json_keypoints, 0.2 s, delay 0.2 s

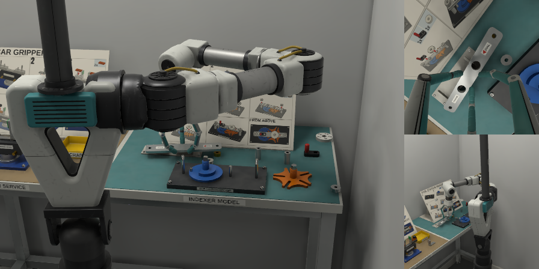R 449 -224 33, 15 -2 -99, -99 1 -15, 40, tips 0 -30 199, 21 13 199, -21 13 198. Base. Camera -999 -286 766, 90 0 -43, -1 -100 -2
{"arm": {"points": [431.4, -220.7, 151.2, 478.9, -223.8, 37.1, 419.9, -223.3, 28.1], "thumb": [0.0, -29.6, 199.4], "index": [21.1, 12.8, 198.5], "middle": [-20.8, 12.8, 198.4]}, "base": [0.0, 0.0, 0.000]}

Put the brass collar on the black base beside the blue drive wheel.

{"arm": {"points": [477.1, -184.0, 150.1, 496.9, -187.0, 29.7, 453.1, -180.6, 30.4], "thumb": [0.0, -21.0, 197.5], "index": [19.5, 5.7, 197.4], "middle": [-19.7, 6.3, 197.4]}, "base": [-0.2, 0.0, 0.000]}
